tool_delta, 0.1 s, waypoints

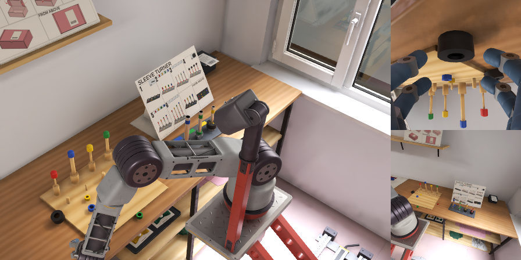R -288 1378 955, -20 70 68, -96 0 -28, 63, tips 18 -39 147, 18 39 147, -18 39 146, -18 -39 146. Base. Camera 1425, 4 65 76, 100 -6 0

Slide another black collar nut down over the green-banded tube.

R500500517500500501496t500503500i500497500m500497500r500503500 B500499500
